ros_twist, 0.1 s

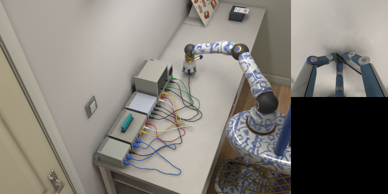R 601 -350 838, 9 -24 -97, -34 90 -26, 19, tips 0 -17 146, 15 9 147, -16 9 147. Base. Camera 68 1230 2287, 35 -61 -71, -90 -43 -8

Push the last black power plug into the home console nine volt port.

twist: {linear: {x: 0.006, y: -0.002, z: -0.002}, angular: {x: 0.06, y: -0.02, z: -0.02}}
gripper: {position: 0.021}
thumb: {thumb_x: 0.000, thumb_y: 0.000, thumb_z: 0.000}
index: {index_x: 0.000, index_y: 0.000, index_z: 0.000}
middle: {middle_x: 0.000, middle_y: 0.000, middle_z: 0.000}
cmd_vel: {linear: {x: 0.000, y: 0.000}, angular: {z: 0.00}}
